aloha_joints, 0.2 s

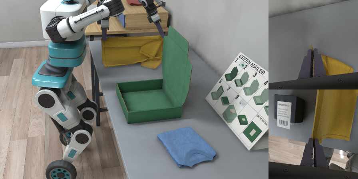R joints 115 -1 -95 111 -72 56 100, 239 163 159, -6 36 -93, 16 -92 -36, 4. L joints 120 36 -123 89 -90 63 64, 622 239 164, 45 8 -89, 19 -98 0, 5. Torso joints 307. Base. Camera 440 -1638 824, 0 87 -50, 100 2 3
[2.091, 0.624, -2.140, 1.562, -1.573, 1.101, 1.109, 0.04, 2.006, -0.023, -1.652, 1.934, -1.253, 0.973, 1.745, 0.03, 0.307, 0.000, 0.000, 0.000]

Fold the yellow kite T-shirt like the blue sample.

[2.088, 0.628, -2.145, 1.566, -1.580, 1.098, 1.111, 0.05, 2.003, -0.030, -1.657, 1.935, -1.264, 0.961, 1.754, 0.05, 0.307, 0.000, 0.000, 0.000]
